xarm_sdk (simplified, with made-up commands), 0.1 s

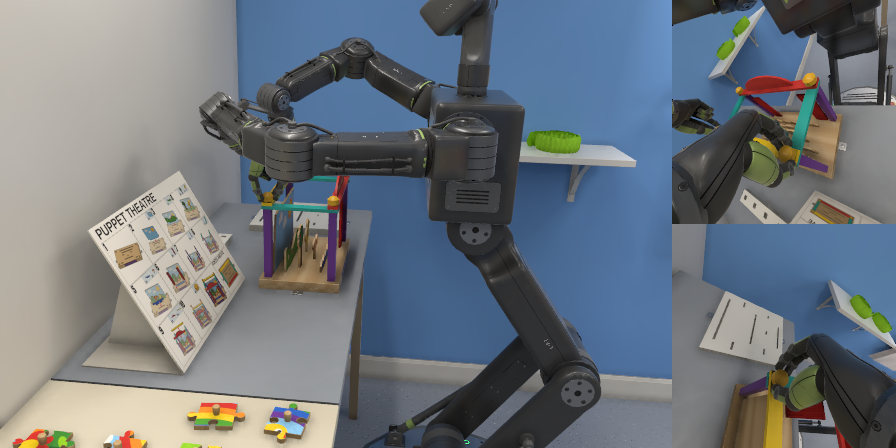R 459 -254 1025, 0 0 -100, -33 -94 0, 19, tips 15 29 124, 24 63 125, 6 63 125, -10 43 56, -22 41 51. L 459 17 1025, -1 0 -100, 73 68 0, 18, tips 15 -30 124, 23 -63 124, 6 -64 125, -10 -43 56, -22 -42 51. Base. Camera 166 1315 1413, 10 -94 -32, -99 -11 2
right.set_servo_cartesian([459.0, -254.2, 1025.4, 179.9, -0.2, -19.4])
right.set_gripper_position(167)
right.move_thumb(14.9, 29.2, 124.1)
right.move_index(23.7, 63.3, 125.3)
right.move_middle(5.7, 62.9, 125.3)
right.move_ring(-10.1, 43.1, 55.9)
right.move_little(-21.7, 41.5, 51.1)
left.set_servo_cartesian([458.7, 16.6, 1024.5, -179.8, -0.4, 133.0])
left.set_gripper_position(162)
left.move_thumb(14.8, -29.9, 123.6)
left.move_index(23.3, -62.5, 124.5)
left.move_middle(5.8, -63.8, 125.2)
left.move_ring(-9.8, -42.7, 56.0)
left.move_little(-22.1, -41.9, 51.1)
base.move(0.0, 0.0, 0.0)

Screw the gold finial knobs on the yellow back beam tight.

right.set_servo_cartesian([459.5, -254.0, 1026.2, 179.9, -0.1, -17.9])
right.set_gripper_position(49)
right.move_thumb(14.9, 29.6, 124.1)
right.move_index(23.7, 63.8, 125.2)
right.move_middle(5.7, 63.4, 125.3)
right.move_ring(-10.0, 42.8, 55.8)
right.move_little(-21.3, 41.4, 51.1)
left.set_servo_cartesian([458.7, 16.1, 1025.4, -179.7, -0.5, 134.5])
left.set_gripper_position(44)
left.move_thumb(14.8, -30.3, 123.6)
left.move_index(23.4, -63.0, 124.4)
left.move_middle(5.8, -64.3, 125.2)
left.move_ring(-9.9, -42.3, 56.2)
left.move_little(-21.5, -41.0, 51.6)
base.move(-0.2, 0.1, 0.0)
